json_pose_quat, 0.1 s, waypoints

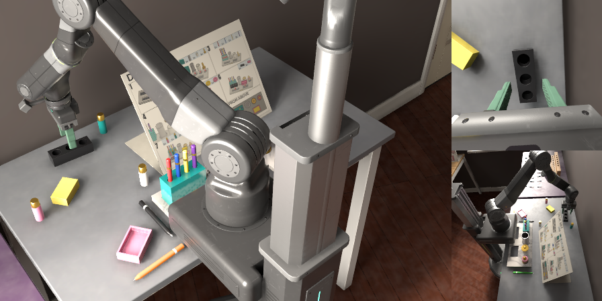R 604 171 865, 0 0 -100, 100 -10 0, 57. Base. Camera -650 581 1926, 59 -45 -67, -62 -78 -2
{"arm": {"position": [0.604, 0.171, 0.865], "rotation": [0.001, -0.742, -0.671, -0.001], "gripper": 0.057}, "base": [0.000, 0.000, 0.000]}

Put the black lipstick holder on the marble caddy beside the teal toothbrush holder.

{"arm": {"position": [0.602, 0.172, 0.834], "rotation": [-0.002, -0.736, -0.677, 0.000]}}
